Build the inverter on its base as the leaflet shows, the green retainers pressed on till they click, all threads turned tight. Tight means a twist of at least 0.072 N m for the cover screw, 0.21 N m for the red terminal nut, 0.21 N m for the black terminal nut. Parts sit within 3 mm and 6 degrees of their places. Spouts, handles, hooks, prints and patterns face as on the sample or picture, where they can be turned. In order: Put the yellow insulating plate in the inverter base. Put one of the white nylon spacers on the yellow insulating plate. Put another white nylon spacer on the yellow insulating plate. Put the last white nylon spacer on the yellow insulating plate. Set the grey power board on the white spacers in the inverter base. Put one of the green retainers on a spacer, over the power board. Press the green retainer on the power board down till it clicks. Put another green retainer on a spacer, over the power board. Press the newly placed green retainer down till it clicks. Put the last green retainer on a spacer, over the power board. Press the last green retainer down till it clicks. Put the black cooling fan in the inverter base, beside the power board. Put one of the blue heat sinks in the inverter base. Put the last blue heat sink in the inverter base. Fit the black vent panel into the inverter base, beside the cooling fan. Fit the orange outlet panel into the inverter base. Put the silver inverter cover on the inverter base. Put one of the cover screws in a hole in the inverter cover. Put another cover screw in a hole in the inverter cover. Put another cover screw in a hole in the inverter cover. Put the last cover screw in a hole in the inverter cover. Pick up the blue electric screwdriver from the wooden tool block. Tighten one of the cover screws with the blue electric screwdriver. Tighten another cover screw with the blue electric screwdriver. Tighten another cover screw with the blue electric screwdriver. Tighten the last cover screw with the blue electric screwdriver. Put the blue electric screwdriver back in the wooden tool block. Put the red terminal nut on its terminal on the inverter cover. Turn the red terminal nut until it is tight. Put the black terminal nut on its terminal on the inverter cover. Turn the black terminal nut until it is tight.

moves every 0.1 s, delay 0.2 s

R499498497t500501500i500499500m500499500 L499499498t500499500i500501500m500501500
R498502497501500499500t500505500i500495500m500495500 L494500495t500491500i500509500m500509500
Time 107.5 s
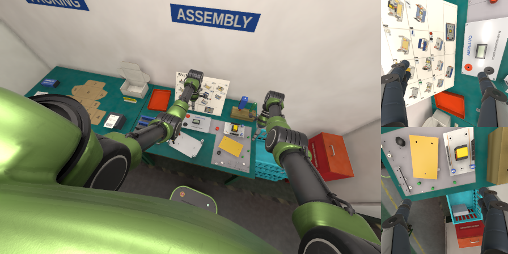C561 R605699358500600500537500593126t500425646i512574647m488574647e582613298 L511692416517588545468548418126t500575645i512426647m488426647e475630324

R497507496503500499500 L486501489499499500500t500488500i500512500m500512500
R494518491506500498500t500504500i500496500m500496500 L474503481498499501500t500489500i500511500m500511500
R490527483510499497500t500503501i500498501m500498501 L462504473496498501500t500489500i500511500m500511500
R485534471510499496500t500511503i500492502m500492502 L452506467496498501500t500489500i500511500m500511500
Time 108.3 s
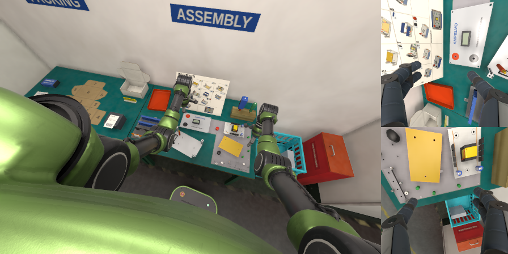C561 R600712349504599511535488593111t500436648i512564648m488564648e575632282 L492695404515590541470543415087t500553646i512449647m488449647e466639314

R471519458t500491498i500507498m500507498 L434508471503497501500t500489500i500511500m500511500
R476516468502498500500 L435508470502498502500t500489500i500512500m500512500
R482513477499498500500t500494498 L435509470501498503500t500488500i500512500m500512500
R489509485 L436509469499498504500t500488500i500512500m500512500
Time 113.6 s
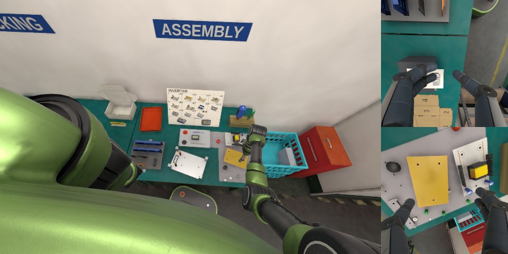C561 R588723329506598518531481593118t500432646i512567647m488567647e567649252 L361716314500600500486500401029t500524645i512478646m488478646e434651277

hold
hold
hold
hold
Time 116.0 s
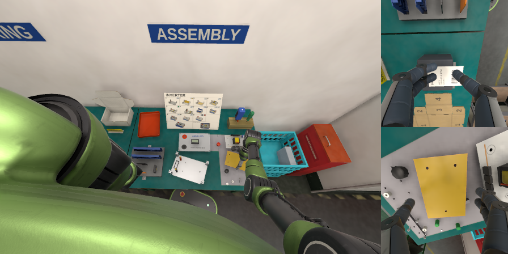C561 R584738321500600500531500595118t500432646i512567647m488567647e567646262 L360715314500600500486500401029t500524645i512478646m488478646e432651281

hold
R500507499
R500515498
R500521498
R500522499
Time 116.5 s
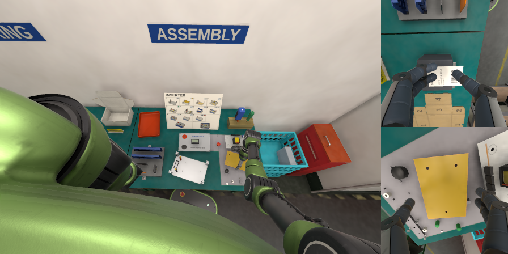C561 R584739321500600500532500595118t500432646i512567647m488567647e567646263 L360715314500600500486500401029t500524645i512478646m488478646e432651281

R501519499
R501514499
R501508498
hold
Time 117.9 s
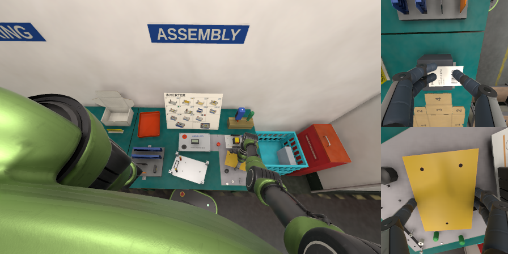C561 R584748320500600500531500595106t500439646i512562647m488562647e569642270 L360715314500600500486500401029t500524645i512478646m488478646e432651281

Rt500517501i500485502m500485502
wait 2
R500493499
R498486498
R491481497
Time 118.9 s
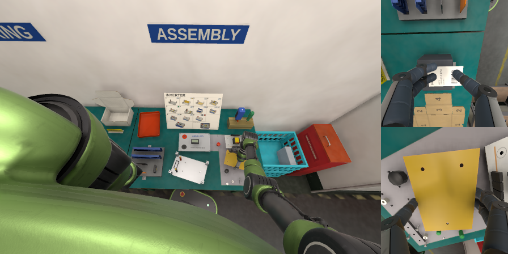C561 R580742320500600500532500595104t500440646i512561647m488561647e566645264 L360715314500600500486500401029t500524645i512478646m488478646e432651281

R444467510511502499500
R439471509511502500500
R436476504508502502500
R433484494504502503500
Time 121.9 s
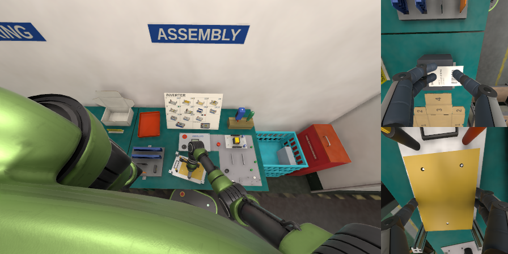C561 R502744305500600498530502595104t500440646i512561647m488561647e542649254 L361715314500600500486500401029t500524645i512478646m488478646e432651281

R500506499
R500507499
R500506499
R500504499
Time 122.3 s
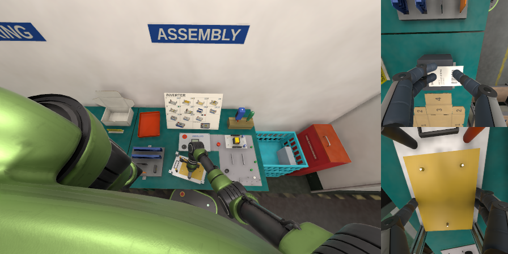C561 R503746305500600498530502595104t500440646i512561647m488561647e541648255 L360715314500600500486500401029t500524645i512478646m488478646e432651281

R501499499
hold
hold
R500499499
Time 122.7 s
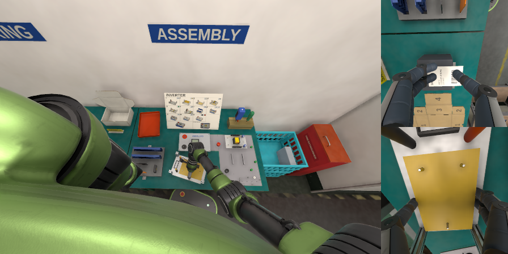C561 R502747305500600498530502595104t500440646i512561647m488561647e541648256 L361715314500600500486500401029t500524645i512478646m488478646e432651281

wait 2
Rt500515501i500486502m500486502
Rt500507501i500494501m500494501
Rt500499500i500501500m500501500
Rt500498500i500502500m500502500
Rt500497500i500503500m500503500
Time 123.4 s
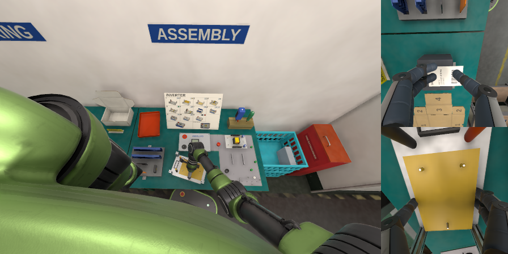C561 R502747305500600498530502595105t500440646i512562647m488562647e541648256 L360715314500600500486500401029t500524645i512478646m488478646e432651281

Rt500497500i500504500m500504500
Rt500494500i500505500m500505500
Ri500502500m500502500
Ri500501500m500501500
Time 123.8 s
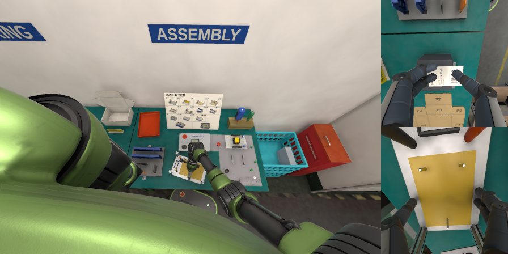C561 R502747305500600498530502595113t500436646i512566647m488566647e541648256 L361715314500600500486500401029t500524645i512478646m488478646e433651281

hold
Rt500499500
R501494499
R501486499t500502500i500498500m500499500
R504478498500505500500t500510500i500490500m500490500
R509474496500512500500t500512500i500488500m500488500
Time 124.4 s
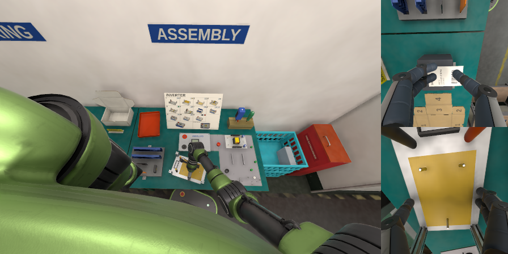C561 R502747305500600498530502595120t500431646i512568647m488568647e541648256 L361715314500600500486500401029t500524645i512478646m488478646e433651281

R517470492500521500500t500511500i500489500m500489500
R523466490500529500500t500511500i500489500m500489500
R528469488500536499500t500511500i500488500m500488500
R530475487500540499500t500511500i500488500m500489500
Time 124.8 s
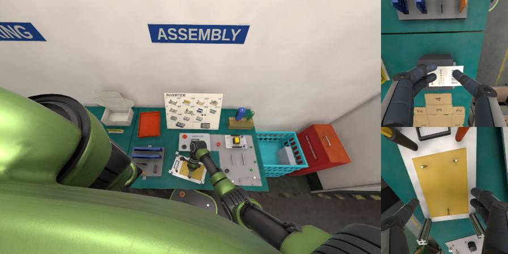C561 R505739305500600498541502591097t500442646i512557647m488557647e545651249 L361715314500600500486500401029t500524645i512478646m488478646e433651281

R531484486500542499500t500511500i500488500m500489500
R531492486500542500500t500511500i500488500m500488500
R531497487500542500500t500512500i500488500m500488500
R532499487500542500500t500512500i500488500m500488500
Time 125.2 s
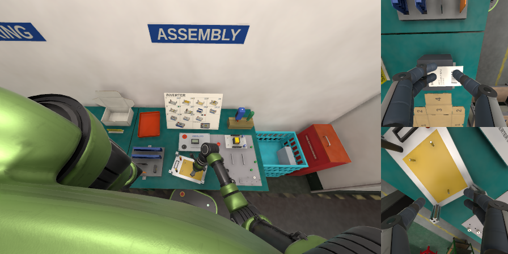C561 R514730301500600498575502566071t500455646i512543647m488544647e553654234 L360715314500600500486500401029t500524645i512478646m488478646e432651281

R532499487501542499500t500512500i500488500m500488500
R532500486501542499500t500512500i500489500m500488500
R532500486501542499500t500504499i500497499m500497499
R531500487500542499500t500502500i500499500m500498500
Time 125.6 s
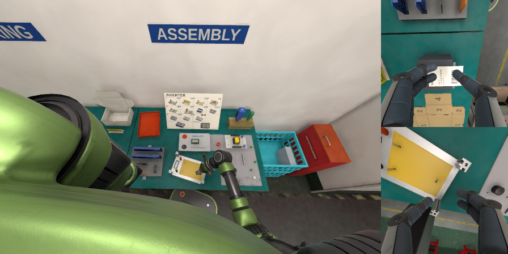C561 R524729297499600498597502523043t500470646i512529647m488530647e557654219 L360715314500600500486500401029t500524645i512478646m488478646e432651281

R531500487500542499500t500503499i500498499m500498499
R531501487500542499500t500510498i500493499m500492499
R532504487501543499500t500502500i500497500m500497500
R532509487501543499500t500504499i500496499m500496499
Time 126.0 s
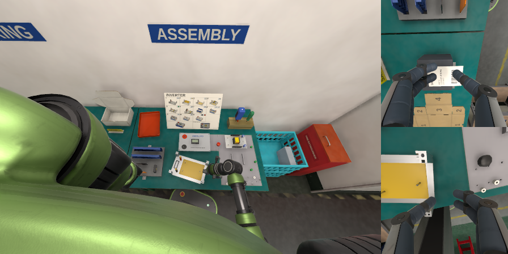C561 R535729293499600498597501474032t500475645i512524646m488525646e556652206 L360715314500600500486500401029t500524645i512478646m488478646e432651281

R532513487501542499500t500497501i500501501m500501501
R532516487501542499500
R532517487501542499500
R531517487500542499500
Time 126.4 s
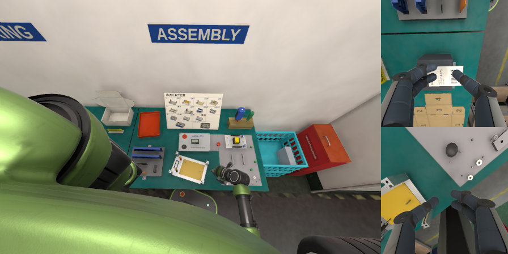C561 R545732289499600499573500431022t500480645i512520646m488520646e554649195 L360715315500600500486500401029t500524645i512478646m488478646e432651281

R529516488500539499500
R526515489500535499500
R521512491501528499500
R516509493501521499500
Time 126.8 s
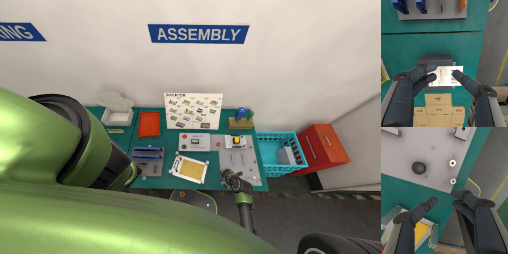C561 R555737285499600499532499405026t500478645i512521647m488521647e550647190 L360715315500600500486500401029t500524645i512478646m488478646e432651281

R511505495500513499500
hold
R503501499
hold
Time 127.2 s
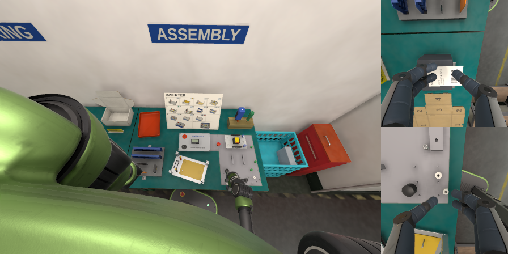C561 R561741283500600500505500400026t500478645i512521647m488521647e549647189 L360715315500600500486500401029t500524645i512478646m488478646e432651281

hold
hold
hold
R500506499
R500512499t500504500i500495500m500495500
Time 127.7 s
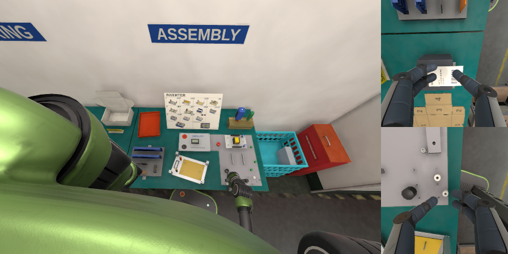C561 R562741283500600499503499400026t500478645i512521647m488521647e549647189 L360715314500600500486500401029t500524645i512478646m488478646e432651281

R500516499t500502499i500498499m500497499
R501516499t500504499i500496499m500496499
R501514499t500501500i500499500m500499500
R501511500t500503500i500497500m500497500
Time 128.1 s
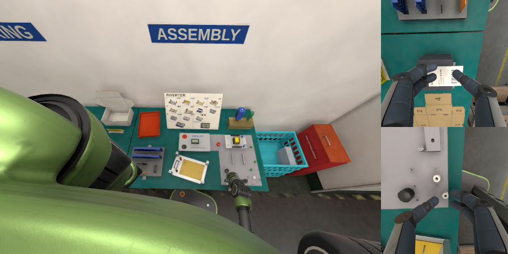C561 R562745282500600499503499400021t500481645i512519646m488518646e549647190 L360715315500600500486500401029t500524645i512478646m488478646e432651281

R500507500
Rt500500501i500499500m500499500
Rt500502499i500498499m500498499
Rt500500501i500500501m500501500
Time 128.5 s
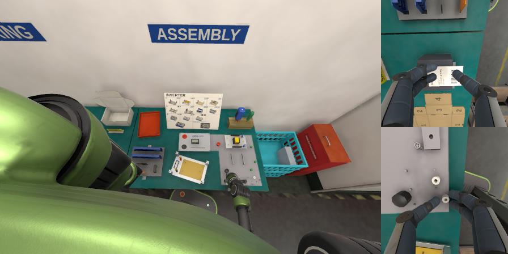C561 R562748283500600499503499400015t500483645i512516646m488516646e550648192 L360715314500600500486500401029t500524645i512478646m488478646e432651281

R501500499t500503500i500497500m500497500
Rt500503501i500496501m500497501
Rt500505500i500495500
Rt500505500i500495500m500496500
Rt500505500i500495500m500495500
Rt500505500i500495500m500495500
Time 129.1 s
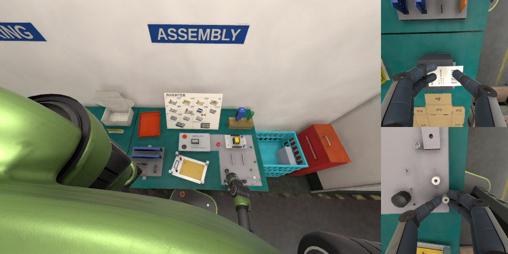C561 R562748283500600499503499400009t500486646i512512647m488513647e550648192 L360715315500600500486500401029t500524645i512478646m488478646e432651281

Rt500502499i500499499m500499499
Rt500504498i500497498m500497498
hold
Rt500505498i500495499m500495499
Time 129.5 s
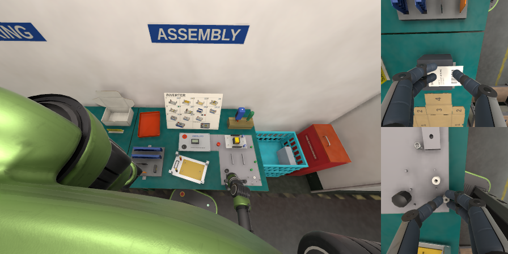C561 R562748283500600500503500400004t500489646i512510647m488511647e550648192 L360715315500600500486500401029t500524645i512478646m488478646e432651281

hold
hold
hold
hold
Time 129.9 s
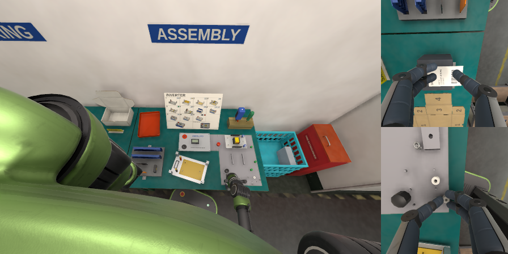C561 R562748283500600499503499400003t500490645i512509647m488510647e550648192 L360715315500600500486500401029t500524645i512478646m488478646e432651281

hold
hold
R501501500
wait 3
R500496500
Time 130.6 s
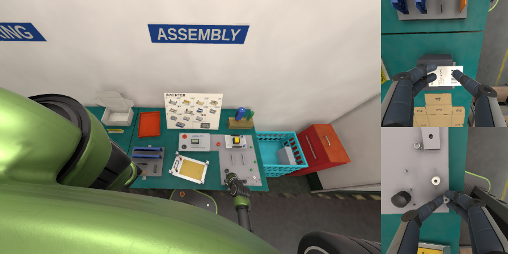C561 R562748283500600499503499400003t500490645i512509647m488510647e550648193 L360715315500600500486500401029t500524645i512478646m488478646e432651281

R498492501501499500500
R492487503501496500500
R484484506500491500500
R472479511500484500500
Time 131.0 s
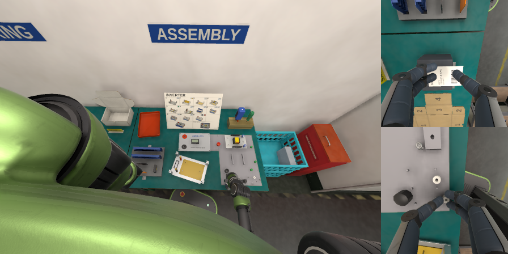C561 R561747283500600500504500400003t500490645i512509647m488510647e550648192 L360715314500600500486500401029t500524645i512478646m488478646e432651281

R461476516500478500500
R449477521500473501500
R441481524500468501500
R436489526500465501500
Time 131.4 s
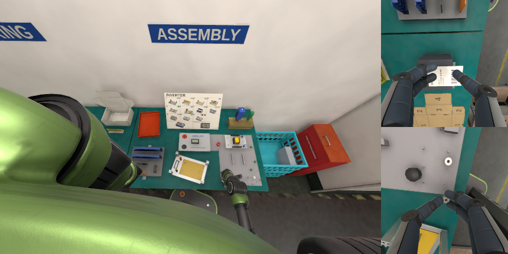C561 R552740287501600500522500402003t500490645i512509647m488510647e554648191 L360715315500600500486500401029t500524645i512478646m488478646e432651281

R435496527500464501500
R439502525500467501500
R446505522500471501500
R457505517500477501500
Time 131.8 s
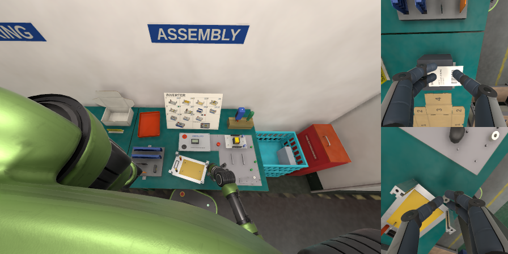C561 R531737296501600500558500418003t500490645i512509647m488510647e561651201 L360715314500600500486500401029t500524645i512478646m488478646e432651281

R469504512500483501500
R482502506500490501500
R492501502500495501500
R498500500
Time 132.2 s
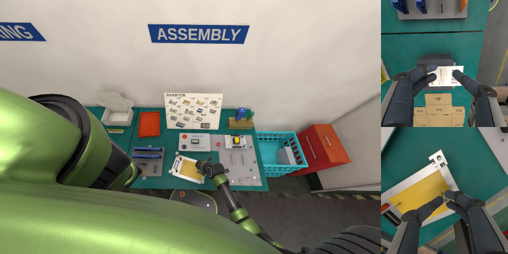C561 R517738301501600500577499436003t500490645i512509647m488510647e560653213 L360715314500600500486500401029t500524645i512478646m488478646e432651281

hold
hold
hold
R501502499
R501505498
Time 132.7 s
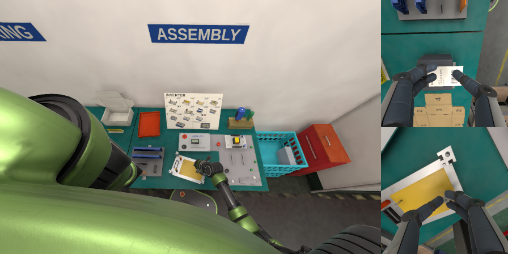C561 R516739302500600500578500438003t500490645i512509647m488510647e560654215 L360715314500600500486500401029t500524645i512478646m488478646e432651281

R501506498
R500507499
R500507499
R500507499
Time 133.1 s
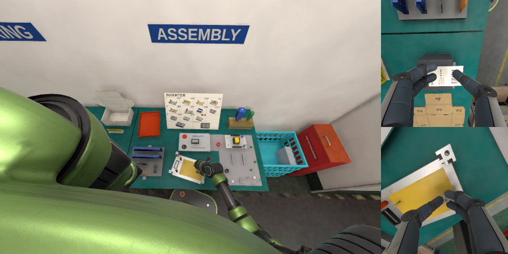C561 R516740302500600500578500438003t500490645i512509647m488510647e560654215 L360715314500600500486500401029t500524645i512478646m488478646e432651281

R501507499
R501506499
R501507499
R501507499
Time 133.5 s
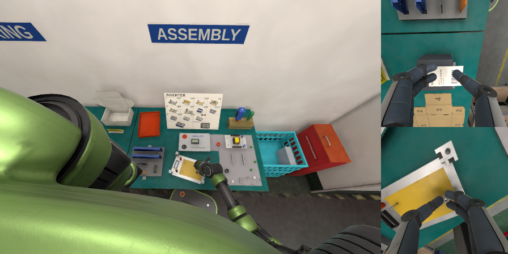C561 R516743302500600500578500438003t500490645i512509647m488510647e559654216 L360715314500600500486500401029t500524645i512478646m488478646e432651281

R501507499
R501507499
R500507499
R500507499
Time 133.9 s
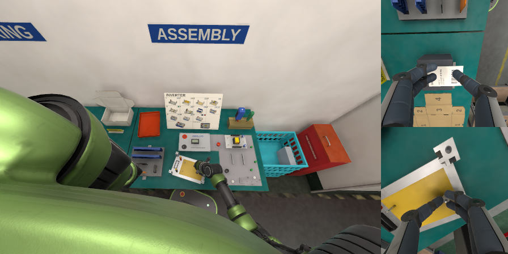C561 R516745302500600500578500438003t500489645i512509647m488510647e559654217 L360715314500600500486500401029t500524645i512478646m488478646e432651281

hold
hold
R501500499
hold
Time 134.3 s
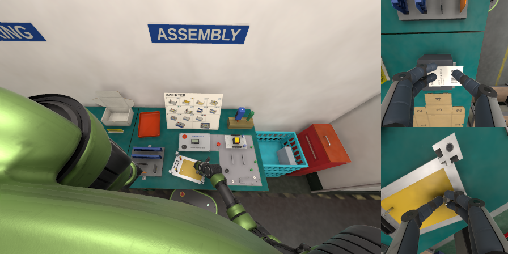C561 R516747302500600500578500438003t500489645i512508647m488510647e559654218 L360715314500600500486500401029t500524645i512478646m488478646e432651281

hold
hold
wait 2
Rt500502499i500498499m500498499
Rt500501500i500499500m500499500
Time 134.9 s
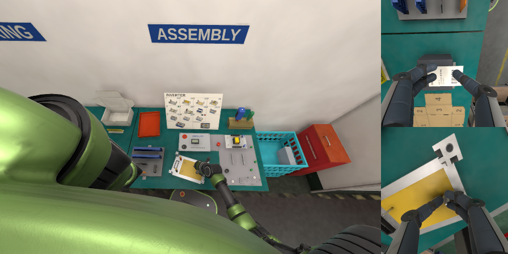C561 R516747302500600500578500438003t500489645i512508647m488510647e559654218 L360715314500600500486500401029t500524645i512478646m488478646e432651281

Rt500499500i500501500m500501500
Rt500497500i500503500m500503500
Rt500496500i500504500m500504500
Rt500493500i500509500m500508500
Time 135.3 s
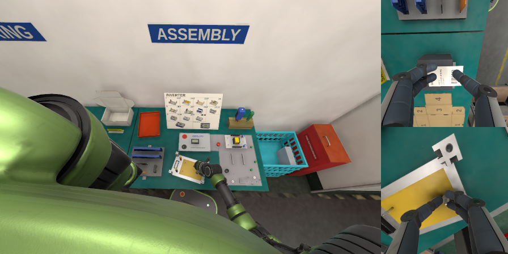C561 R516747302500600500578500438005t500488646i512509647m488510647e559654218 L360715314500600500486500401029t500524645i512478646m488478646e432651281

Rt500491500i500510500m500509500
Rt500492500i500510500
Rt500494500m500505500
hold
